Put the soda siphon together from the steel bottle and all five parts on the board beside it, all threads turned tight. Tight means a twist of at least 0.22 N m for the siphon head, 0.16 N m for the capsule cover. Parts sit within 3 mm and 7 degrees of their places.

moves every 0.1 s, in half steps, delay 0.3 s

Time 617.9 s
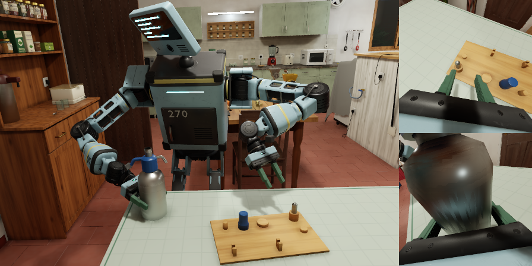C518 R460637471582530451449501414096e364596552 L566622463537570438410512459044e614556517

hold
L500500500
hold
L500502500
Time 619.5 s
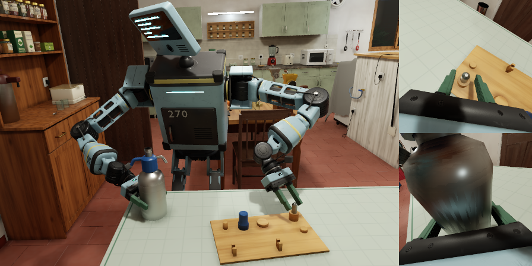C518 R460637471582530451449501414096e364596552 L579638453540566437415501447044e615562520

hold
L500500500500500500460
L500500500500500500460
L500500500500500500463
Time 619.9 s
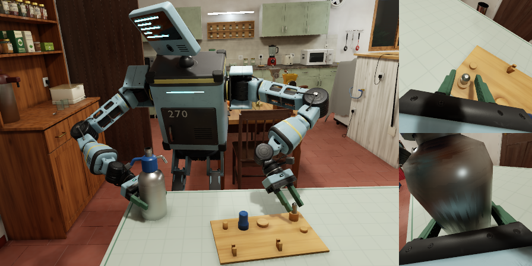C518 R460637471582530451449501414096e364596552 L579638452540566437415501448044e615562519

hold
hold
hold
hold
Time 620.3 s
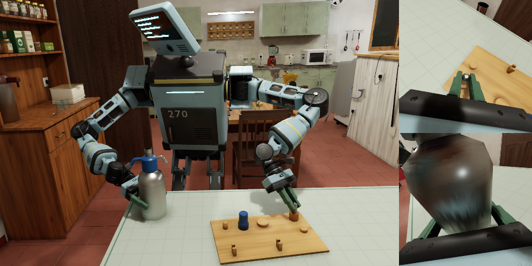C518 R460637471582530451449501414096e364596552 L579638452540566437415501448017e615562519

hold
L500494500
L500486500
L500474500
L499464502
L492450503502502501500
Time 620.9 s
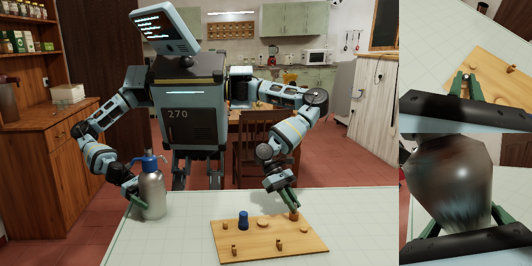C518 R460637471582530451449501414096e364596552 L579638452540566437415501448017e615562519

L480440503502506501500
L462434508504514502500e509474509
L444428512506522501500e504468502
L427422515508528502500
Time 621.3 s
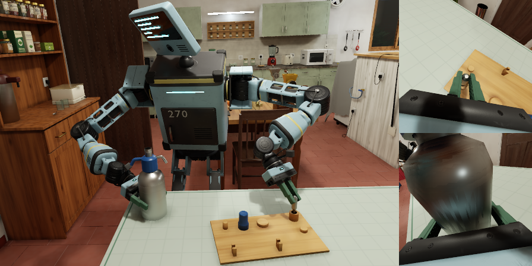C518 R460637471582530451449501414096e364596552 L578628453539567437414501449017e617558522

L415420517508532502500
L407420520508534502500
L404424521507536504500
L401426522505536503500e480462474
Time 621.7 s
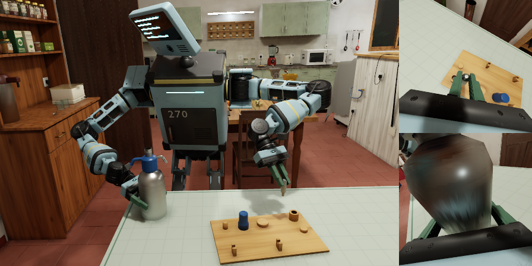C518 R460637471582530451449501414096e364596552 L567614455529570434408502462017e618553522

L401430523504536502500e467454468
L396432523504536502500
L393436524503536504500
L392444526500536504500
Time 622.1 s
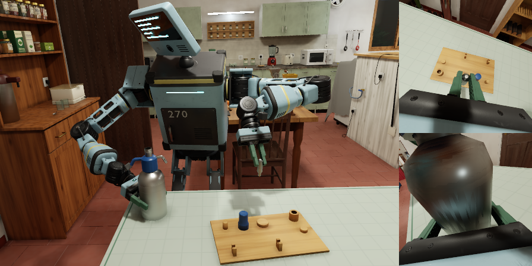C518 R460637471582530451449501414096e364596552 L546597460509573433401501488017e614547518

L390446527498536504500e447462459
L385452527498536504500e437458461
L383456528496536503500e435464460
L382462530495536504500e428474461
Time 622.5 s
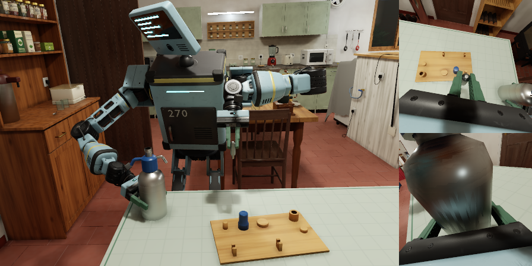C518 R460637471582530451449501414096e364596552 L523583465490574434401500515017e605539510

L382472530494536504500e425480462
L379478530493536505500e422486465
L380484529493534505500e420488468
L392492528493530505500e424496473
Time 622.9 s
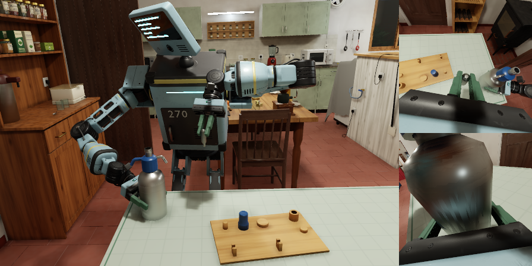C518 R460637471582530451449501414096e364596552 L498574472471572437409499540017e590531501

L407496524491526504500e435502478
L435500518494520504500e454504485
L459500510496512503500
L482498504
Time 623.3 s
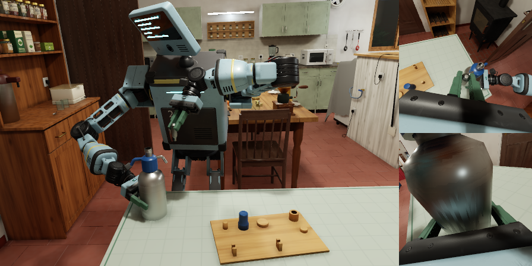C518 R460637471582530451449501414096e364596552 L472570478454568443421499562017e573528494

hold
hold
hold
hold
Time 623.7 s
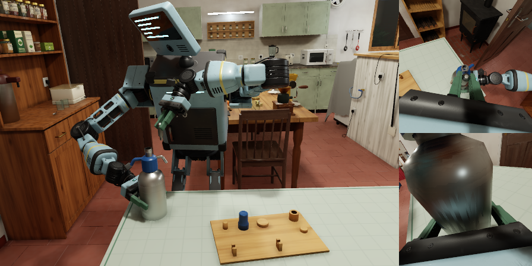C518 R460637471582530451449501414096e364596552 L462570481447565446428500569017e565528492

L495500493
L487500486
L478500477
L471500469
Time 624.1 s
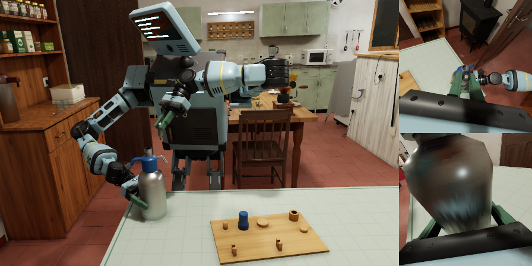C518 R460637471582530451449501414096e364596552 L462570481447565446428500569017e566529492

L465502467501500498500
L465504467e469500495
L475508474
L486512484
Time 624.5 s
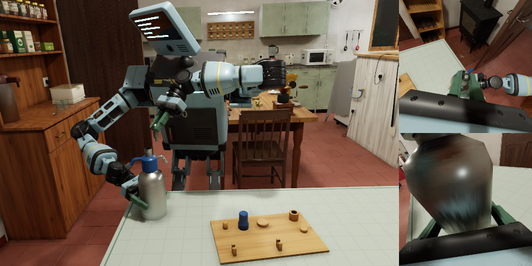C518 R460637471582530451449501414096e364596552 L458570476447565446428500569017e562529491

L494518495
L498518499
L500514500502498501500
L500510500
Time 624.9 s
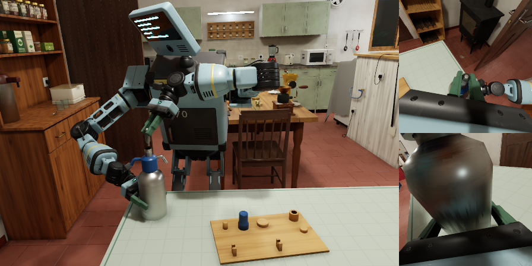C518 R460637471582530451449501414096e364596552 L452573470448566446428500569017e556531490

L500504500500500500500
hold
L502500501
hold
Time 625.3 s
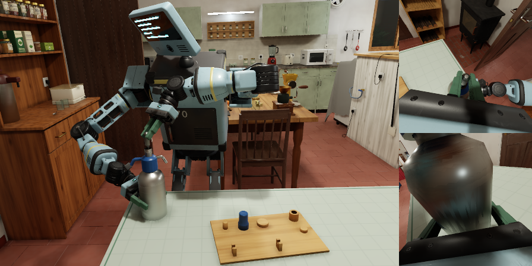C518 R460637471582530451449501414096e364596552 L452575470448566446427499569017e556533489

hold
hold
hold
L500502500
L500506500
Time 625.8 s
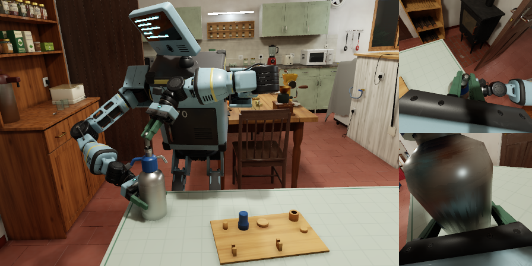C518 R460637471582530451449501414096e364596552 L452576470448566446427500569017e556533489

L500512500
L499514502
L499516502
L500518500
L500514500
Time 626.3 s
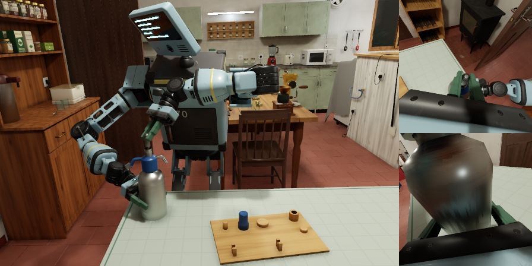C518 R460637471582530451449501414096e364596552 L452577470448566446427499569017e556534489

L500508500500500500528
hold
hold
hold
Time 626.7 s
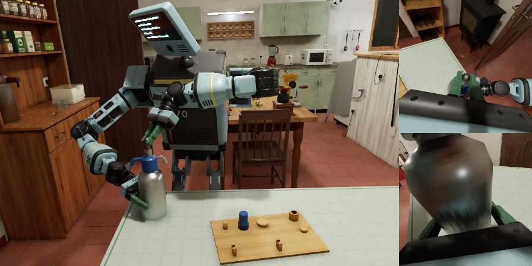C518 R460637471582530451449501414096e364596552 L452580470448566446427500569017e556536488

hold
hold
L503492504
L508484506e506480505
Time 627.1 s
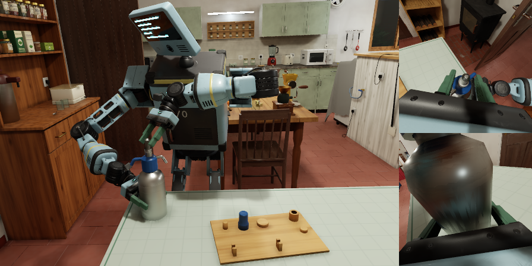C518 R460637471582530451449501414096e364596552 L452581470448566446427500569045e556536488

L516470508e512474508
L527462509503498499512
L547468501511496496500
L566476489516492495500
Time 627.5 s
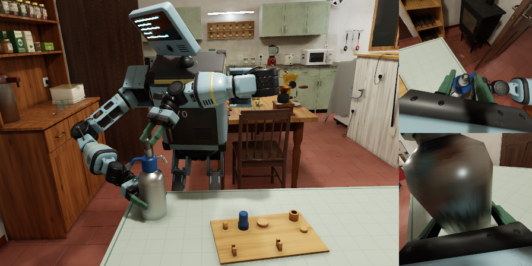C518 R460637471582530451449501414096e364596552 L452579471448566446427500569045e557534489

L588494473523488494500e574496517
L602516462529486492500e579506520
L609534457530484489500e575518520
L609548459530482489500e564524519
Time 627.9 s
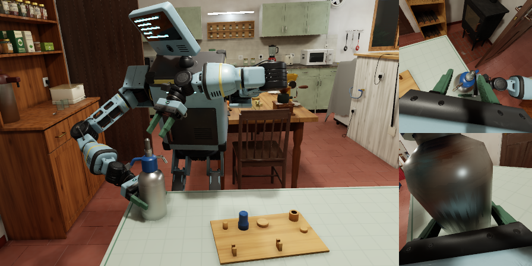C518 R460637471582530451449501414096e364596552 L462572471451571449425497566057e565530491

L603558460530482489500e556528517
L599568460530482486500e546530515
L595574463528480485500e535532511
L591576466525478486500e525530508
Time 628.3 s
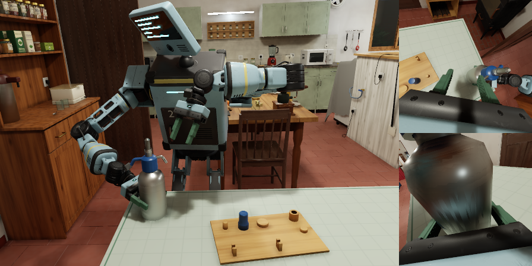C518 R460637471582530451449501414096e364596552 L488580461463585462416488554057e585535496

L587586470526478484500e514530503
L583588468526480484500e504532497
L580592471524480483500e496534494
L576594474522478482500e489534490
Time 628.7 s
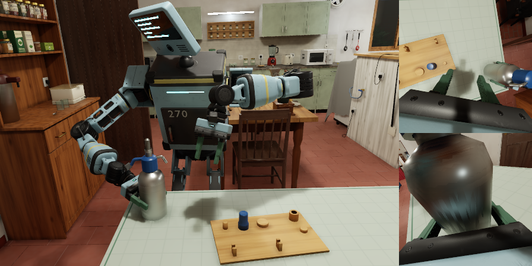C518 R460637471582530451449501414096e364596552 L508597453477595477408487538057e591542498

L567586478520480483500e487528491
L555572481516484486500e483528489
L539552486511488488500
L524534492506492492500
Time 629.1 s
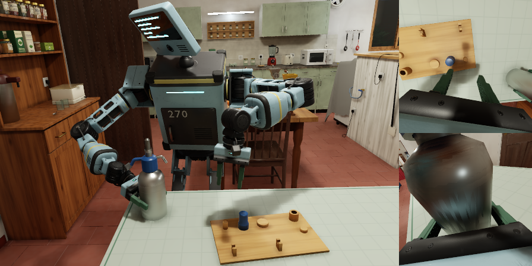C518 R460637471582530451449501414096e364596552 L523614448490599491403493523057e590548497

L512512495
L505504498
L500500500500500500500
hold
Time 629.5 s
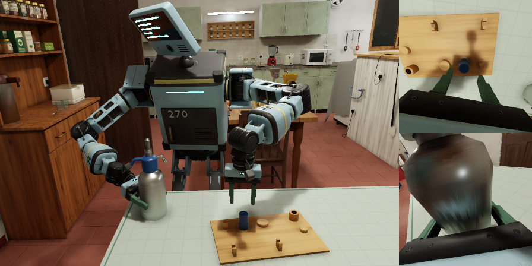C518 R460637471582530451449501414096e364596552 L532627444500600500401500513057e587553496

L500500500
L500508500
L502518501
L501532503
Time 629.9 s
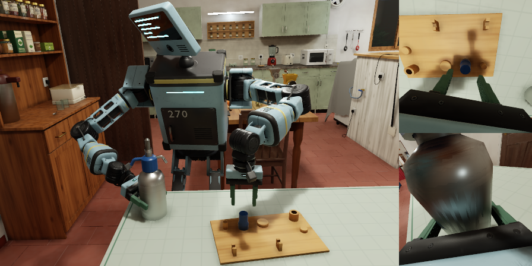C518 R460637471582530451449501414096e364596552 L533627444500600500401500513057e587553496

L499542502
L500546500500498500500
L500542500
L500534500
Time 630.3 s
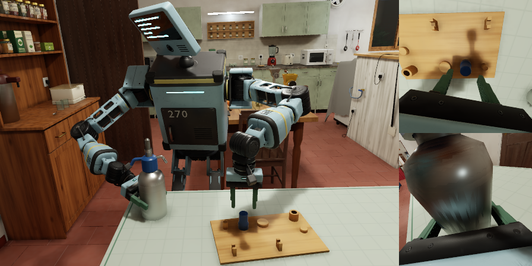C518 R460637471582530451449501414096e364596552 L533631444500600500401500513057e587555495

L500526500
L500518500
L500510500
L500504500
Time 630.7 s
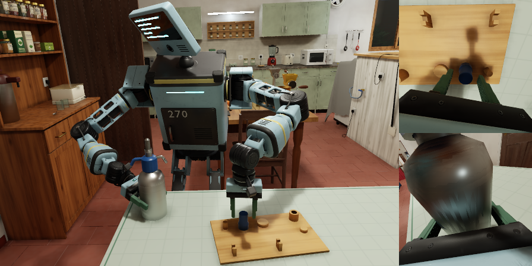C518 R460637471582530451449501414096e364596552 L533640445500600500401500512057e585559495

hold
L500500500500500500460
hold
hold
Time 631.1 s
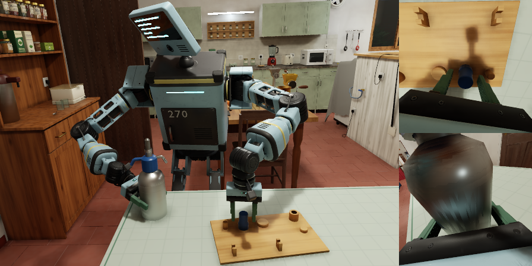C518 R460637471582530451449501414096e364596552 L533642444500600500401500512057e585560495

hold
hold
hold
L500494500
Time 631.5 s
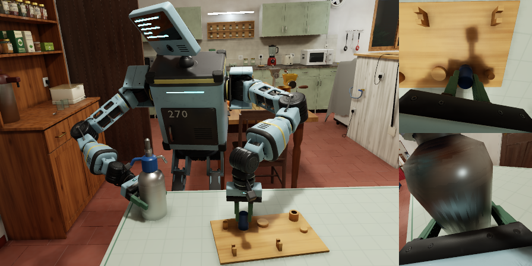C518 R460637471582530451449501414096e364596552 L533642444500600500401500512029e585560495

L499486502
L496470503
L491456504500502500500
L480436508500504500500
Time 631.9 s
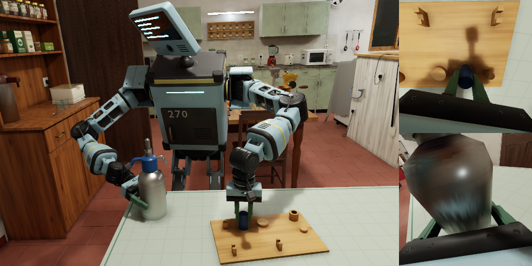C518 R460637471582530451449501414096e364596552 L533642444500600500401500512029e585560495

L469424516502506501500e498458499
L458410521502508501500e491452495
L448402527500510500500e487448495
L442402531500510500500
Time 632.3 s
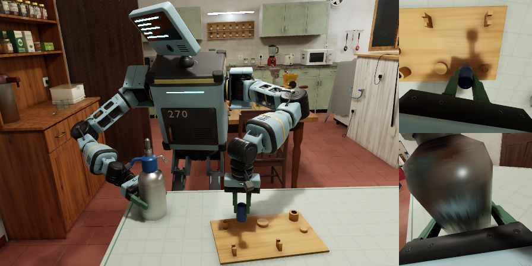C518 R460637471582530451449501414096e364596552 L531633446500600500401500513029e586556495

L440400530500510500500
L436406533501512498500
L434406534500512500500
L431410534502510501500
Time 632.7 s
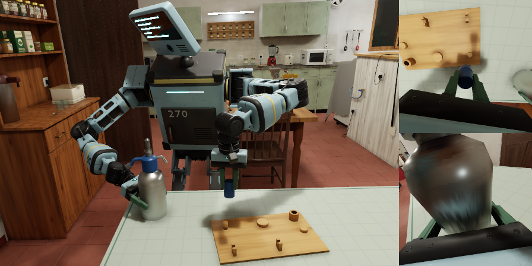C518 R460637471582530451449501414096e364596552 L518609452499600500402499521029e582543494

L427414537502510501500
L422418539500510500500
L418422541500510500500e435452496
L415432544500510500500e428456500
